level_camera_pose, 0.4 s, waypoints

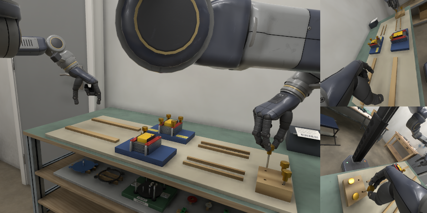R 299 211 513, 0 100 -2, -98 0 -21, 11, tips 15 32 124, 24 59 126, 6 57 125, -9 41 57, -21 41 52. L -283 184 821, 0 100 0, -98 0 -21, 46, tips 15 -5 125, 15 -88 126, 7 -43 74, -10 -40 66, -22 -39 60. Base. Camera 329, 1 23 97, 100 -4 0
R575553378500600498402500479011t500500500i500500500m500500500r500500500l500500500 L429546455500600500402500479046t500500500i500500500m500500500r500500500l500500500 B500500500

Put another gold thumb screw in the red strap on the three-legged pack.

R575549378500600498402500479000t503522492i497487495m499490495r499502498l500501499 L429546455500600500402500479045m500500499r500500499
